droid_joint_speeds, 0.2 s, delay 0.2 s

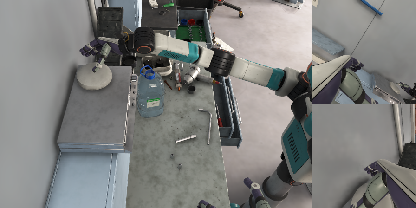R joints 99 15 -55 32 38 -55 95, 843 -209 144, 72 48 -50, 54 -84 -2, 93, tips 15 -10 122, 21 103 119, 4 105 123, -13 105 119, -28 102 98. L joints 74 54 4 103 79 -96 84, 446 334 274, 43 -85 -31, -89 -45 0, 93, tips 15 10 122, 21 -103 119, 4 -105 123, -13 -106 119, -28 -102 98. Torso joints 665. Camera 595 555 841, 0 -63 -78, -100 -2 1

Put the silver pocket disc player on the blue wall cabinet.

[-0.14, 0.06, -0.01, 0.15, -0.07, 0.03, 0.11, 0.00, 0.000, 0.000, 0.000, 0.000, 0.000, 0.000, 0.000, 0.000, 0.000, 0.000, 0.000, 0.000, 0.000, 0.000, 0.000, -0.01, 0.00, 0.01, -0.01, 0.00, 0.00, -0.01, 0.00, 0.000, 0.000, 0.000, 0.000, 0.000, 0.000, 0.000, 0.000, 0.000, 0.000, 0.000, 0.000, 0.000, 0.000, 0.000, 0.000]
